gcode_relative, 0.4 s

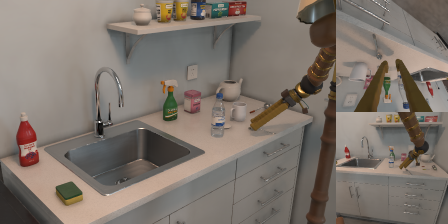R 789 189 234, 18 69 -70, -98 18 -7, 31. Camera -914 540 924, 93 4 -35, 5 -100 1

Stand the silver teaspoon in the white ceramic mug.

G91 G1 X43.6 Y-44.8 Z-2.1 A5.2 B3.1 C-6.2 S30.2
